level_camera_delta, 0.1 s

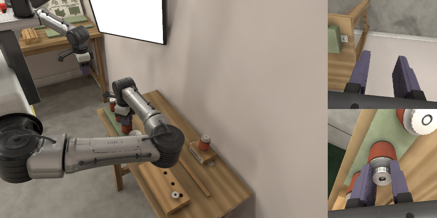R -122 738 728, 0 100 0, 32 0 95, 24. L -346 654 973, 0 100 0, -46 0 89, 35. Base. Camera 842, 4 67 74, 100 -6 0

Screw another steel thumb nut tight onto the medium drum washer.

R500500500500556500492 L500500500 B500500500
